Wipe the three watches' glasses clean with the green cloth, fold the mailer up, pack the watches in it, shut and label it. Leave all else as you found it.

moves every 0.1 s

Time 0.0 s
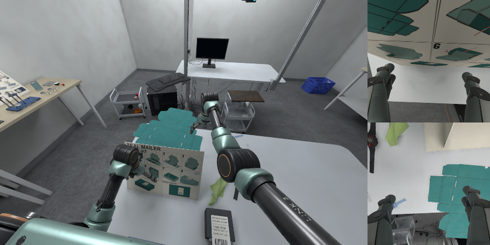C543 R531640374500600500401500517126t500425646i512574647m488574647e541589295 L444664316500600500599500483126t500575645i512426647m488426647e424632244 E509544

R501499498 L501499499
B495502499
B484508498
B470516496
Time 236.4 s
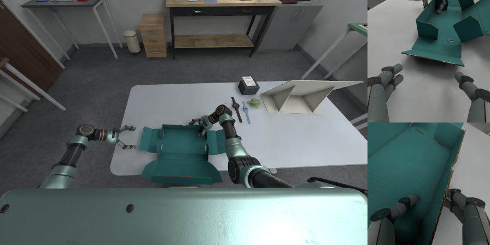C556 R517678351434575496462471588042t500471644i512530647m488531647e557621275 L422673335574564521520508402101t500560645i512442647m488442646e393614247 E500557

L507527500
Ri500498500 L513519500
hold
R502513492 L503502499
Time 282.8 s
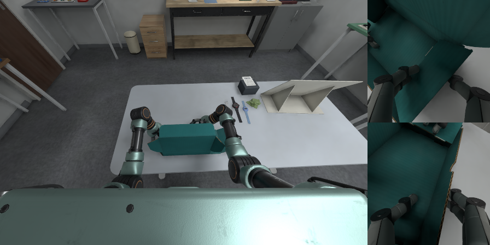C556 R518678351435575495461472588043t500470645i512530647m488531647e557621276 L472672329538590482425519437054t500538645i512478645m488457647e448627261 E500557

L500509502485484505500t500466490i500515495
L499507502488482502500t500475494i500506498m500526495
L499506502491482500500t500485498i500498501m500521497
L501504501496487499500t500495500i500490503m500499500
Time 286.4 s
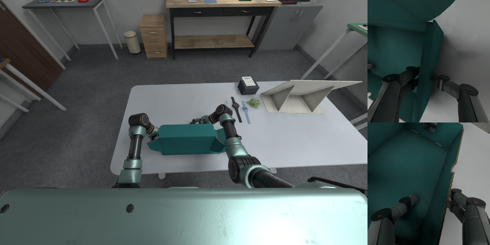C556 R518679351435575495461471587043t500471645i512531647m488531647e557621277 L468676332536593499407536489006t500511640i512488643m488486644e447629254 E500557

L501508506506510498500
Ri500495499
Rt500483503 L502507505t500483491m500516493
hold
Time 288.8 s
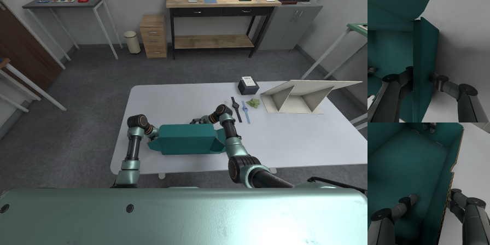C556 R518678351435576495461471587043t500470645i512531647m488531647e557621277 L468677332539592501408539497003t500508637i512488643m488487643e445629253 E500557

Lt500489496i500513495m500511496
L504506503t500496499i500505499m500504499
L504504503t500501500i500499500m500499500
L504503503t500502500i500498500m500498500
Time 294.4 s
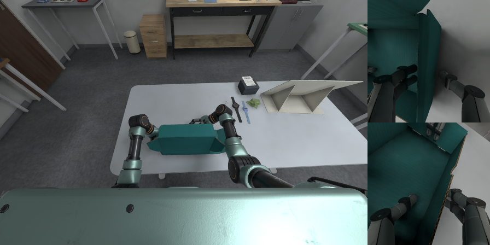C556 R517678350434575494455466582044t500470645i512531647m488531647e556621276 L469677333538593501407538497041t500528646i512470647m488470647e446629253 E500557

Li500503500
Rt500487503 Lm500502500
Ri500488497 Lt500495499i500502499m500500499
L499500502t500494499m500501499
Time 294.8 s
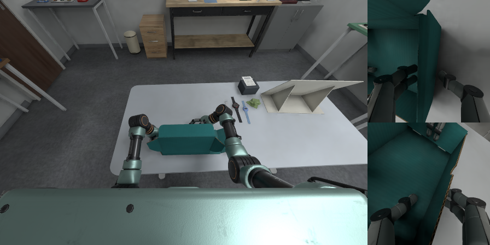C556 R517678350434575494455466582044t500470645i512531647m488531647e556621276 L469678332538593501407538497038t500525645i512471647m488470647e446629253 E500557

L499499504500500499500t500495500
L499497506500500498500t500496500
L500497506500500498500t500496500
L500497506500500498500t500495500i500501500
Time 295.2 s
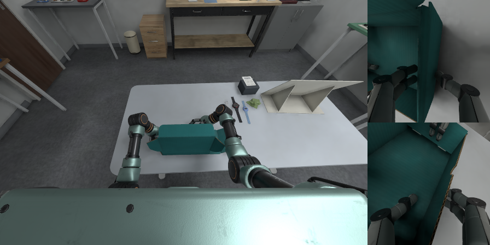C556 R517678350434575494455466583044t500470645i512531646m488531647e557621276 L469677334539592501408539497032t500520645i512471646m488470646e445628255 E500557

L500497505500500498500t500492498i500507499m500507499
L500497506501500498500t500480491i500517496m500517496
L500497506502500498500t500469482i500526491m500526491
L501495507506499498500t500470482m500521492
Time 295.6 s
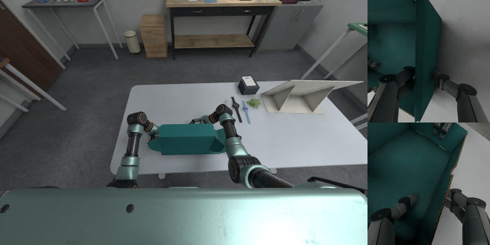C556 R518678350434575494455467583044t500470645i512531646m488531647e557621276 L468676336541591501409541497012t500513643i512484644m488483644e443628256 E500557

Rt500488503 L503493509512498498500t500471483i500516494m500516495
Ri500488498 L503491510515498498500t500472484i500514495
L504489510517498498500
Ri500487498 L505489511517498498500t500474486i500512496m500513495
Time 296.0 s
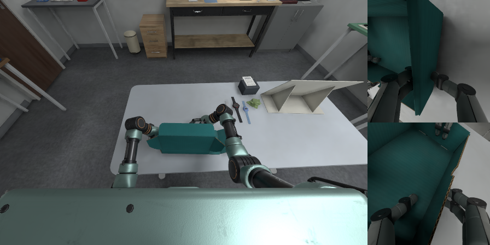C556 R518678351434575495455466583044t500470645i512532646m488531647e557621275 L468675338542589517409542502008t500511642i512486643m488485645e443629249 E500557

L505489511517497498500t500477488i500510497m500511495
Ri500486498 L505489512517497497500t500480490i500507498m500509496
L505488512518497497500t500482491i500505498m500507496
Ri500485498 L505488511518497498500t500483492i500506498m500508496
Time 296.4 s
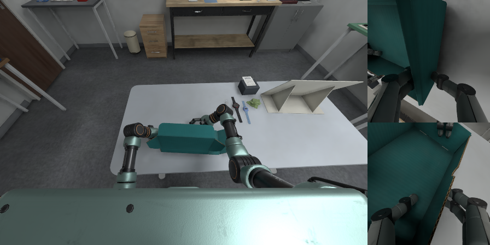C556 R518678351433574495457466584044t500471645i512533646m488531647e558621275 L468673341542582538410542508009t500511643i512487644m488485645e443630241 E500557

L505488509518497498500t500485493i500505498m500507497
Ri500484498 L504489506518497498500m500506497
L504489505518497498500t500486494i500504499m500505498
Ri500483498 L504490503517497498500i500503499m500504499
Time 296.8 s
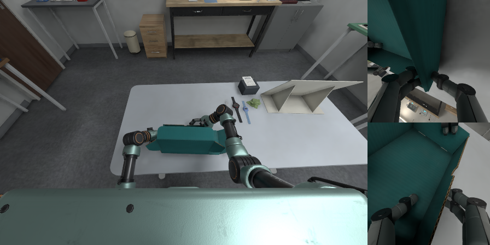C556 R518678351433574495456466583044t500471645i512532647m488531647e558621275 L468671343542572555410541515008t500512643i512487644m488486644e443630232 E500557

Rt500486502i500483497 L504489503517497498500m500503499
L503490502517497498500t500487494i500502499m500501499
Ri500483497 L503491501516497498500t500484492i500504498m500503499
L503493501511497498500t500474485i500513494m500510495
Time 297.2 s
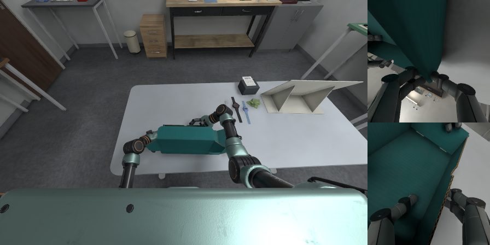C556 R518678351433574495456466583044t500470645i512531647m488531647e557621275 L468668343541559570410539520007t500511643i512487644m488488643e444629224 E500557

Ri500483497 L503495501506498499500t500472483i500515493m500514494
Lt500470482i500518492m500515493
L503495502
Rt500488503 Lm500514494
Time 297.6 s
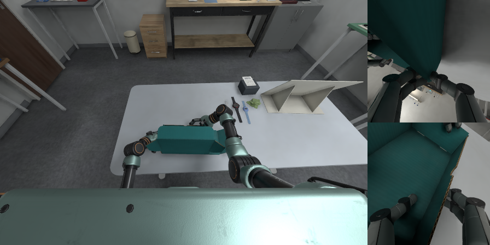C556 R518678351433574495456466583044t500469645i512531647m488531647e557621275 L468668343541557571410539520003t500510643i512489643m488490642e444628222 E500557

Ri500484496 L502494502
hold
hold
Rt500488503
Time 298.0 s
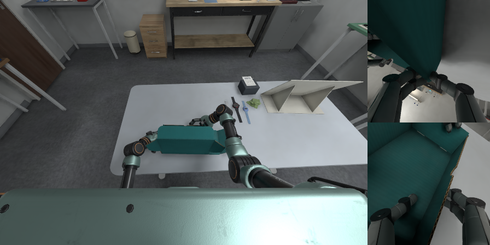C556 R518678351433574495456466583044t500469645i512531647m488531647e557621276 L467668343540557572410539520003t500509643i512488643m488489643e444628222 E500557

hold
Rt500489503i500483496
hold
L502495502
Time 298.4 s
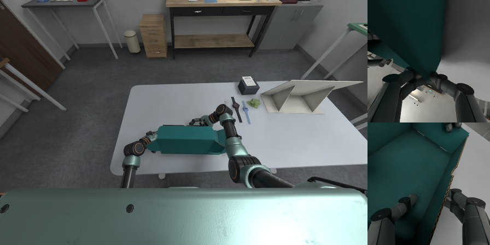C556 R518678350433574495456466583044t500470645i512531647m488531647e557621276 L467668343540557572410539520003t500509643i512488643m488489643e444628222 E500557

Rt500489502 L502496502
L501498502
L501500501
L501501501
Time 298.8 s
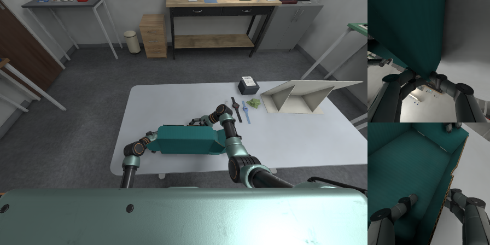C556 R518678351433574495456466583044t500470645i512531647m488531647e557621276 L467669344541556572410539520003t500508643i512488644m488489643e443628222 E500557

L501503500
Ri500483495 L500504500
Li500518492m500517493
hold
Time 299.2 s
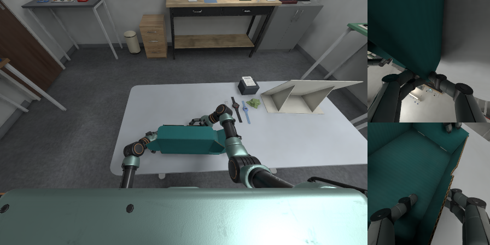C556 R517678351433574495456466583044t500470645i512531646m488531647e557621276 L467669344541556572410539521003t500507643i512487644m488487643e443628223 E500557

Lt500474484i500519491m500518492
Ri500482496
hold
L501505500
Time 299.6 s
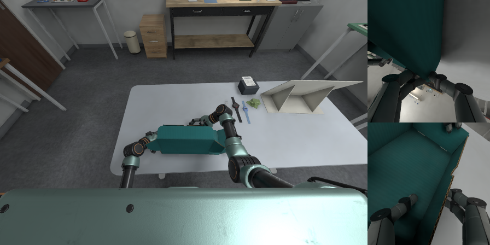C556 R517678351433574495456466583044t500470645i512532646m488531647e557621276 L467669344541556572410539521003t500507643i512487644m488487644e443628223 E500557

Ri500481496 L501506500
L501507500
L501508500
L501509500
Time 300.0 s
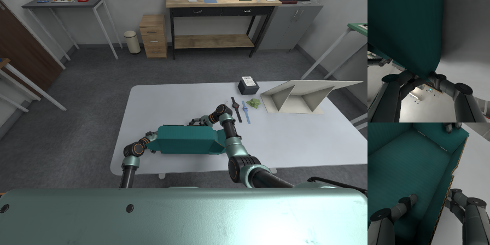C556 R517678351433574495456466583044t500470645i512532646m488531647e557621276 L467669344541555573410539521003t500507643i512487644m488487644e442628223 E500557

L501510500
hold
Ri500480496
Rt500488503i500480495
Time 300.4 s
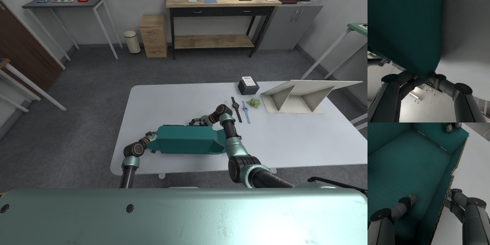C556 R517678351433574495456466583044t500470645i512532647m488531647e557621276 L467669344541555573410539521003t500506642i512486644m488486644e442628223 E500557

hold
L502509499t500481489i500515495m500514495
Ri500479495 L502508499t500493497i500505499m500505499
L502506500t500501500i500499500m500499500
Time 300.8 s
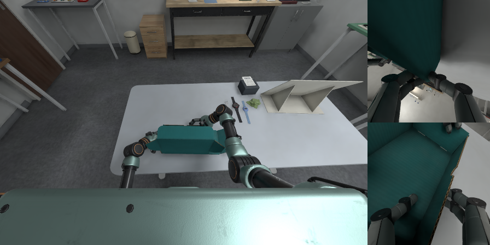C556 R518678351433574495456466583044t500470645i512531647m488531647e557621276 L467669344541555573410539521005t500507643i512485644m488485644e442628223 E500557

L503505500t500502500i500498500m500498500
L503503500t500503500i500498500m500498500
L503501500t500503500i500498500m500498500
Ri500479495 L502499500i500499499
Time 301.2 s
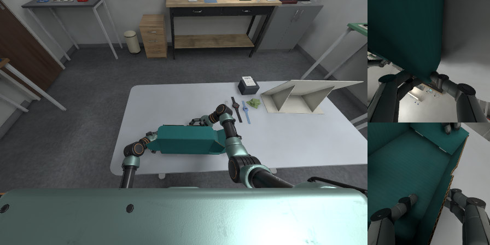C556 R518678351433574495456466583044t500470645i512531647m488531647e557621276 L467669344541556572411539521012t500511643i512482645m488483644e443628223 E500557

L502499500m500501500
Li500501499m500503500
hold
Lt500498500
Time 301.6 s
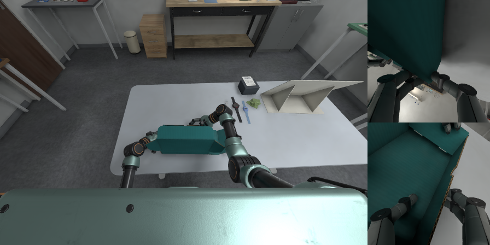C556 R518678351433574495456466583044t500470645i512531647m488531647e557621276 L467669343542556572411539521013t500513643i512481644m488485644e443628222 E500557

L501500500498500501500
L501501501494501501500t500498499i500502499
R498513492502497499500 L501502501489502501500t500497499i500503499
L501504502486503501500
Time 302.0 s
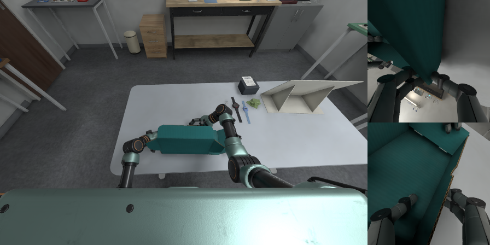C556 R517678351434575494455467583044t500470645i512531647m488531647e557621276 L467669344542561567411540520012t500512643i512481644m488485644e442629225 E500557

L501505501484503500500
R498514491t500489502 L501505501484503500500
R498514491502498499500 L501505501484503501500
Rt500490502 L501506501484503502500i500504499m500502499
